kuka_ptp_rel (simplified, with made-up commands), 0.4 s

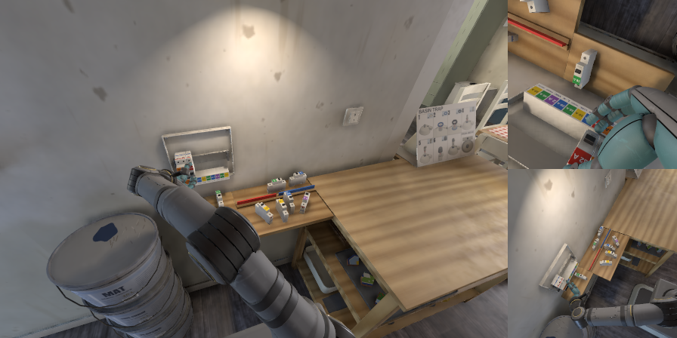R joints -44 39 -15 70 137 -57 80, 616 178 1071, 88 -47 -6, -9 -4 -100, 49, tips 12 9 105, 17 71 105, 3 71 105. Torso joints 542. Base. Head -17 38. Camera 23 135 1527, 75 -23 -62, -29 -96 0

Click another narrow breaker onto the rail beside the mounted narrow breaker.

PTP_REL {A1 -2.55, A2 -13.31, A3 -4.33, A4 23.97, A5 -13.84, A6 10.44, A7 -3.43}
GRIP(59.0)
SET_thumb({thumb_x -0.1, thumb_y -2.5, thumb_z 0.0})
SET_middle({middle_x 0.0, middle_y 1.7, middle_z 0.0})
